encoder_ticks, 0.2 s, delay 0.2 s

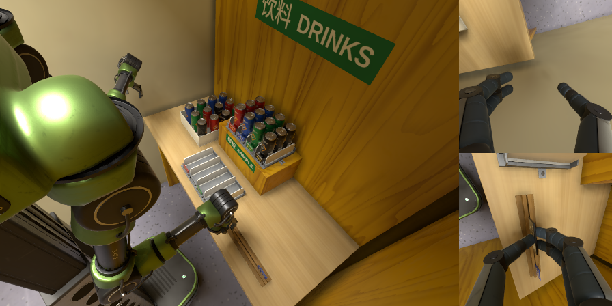R joints 13 -22 121 1 -111 4, 347 -282 123, 43 -13 -89, 86 -26 45, 0, tips 0 -9 144, 12 6 146, -12 6 146. L joints 34 26 78 -41 -103 -73, 515 601 212, 19 18 -97, -82 57 -5, 72, tips 0 45 146, 12 -44 146, -12 -44 147. Torso joints 813. Base. Camera 45 -471 1010, 52 38 -77, 65 -76 6
2192,1792,3419,2059,782,2096,0,0,-9,144,12,6,146,-12,6,146,2430,2344,2938,1587,876,1218,72,0,45,146,12,-44,146,-12,-44,147,813,0,0,2048

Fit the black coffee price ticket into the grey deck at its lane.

1911,1859,3370,2187,782,2397,1,0,5,137,12,-5,141,-12,-6,140,2430,2344,2937,1587,877,1218,73,0,45,146,12,-44,146,-12,-44,146,813,0,0,2048
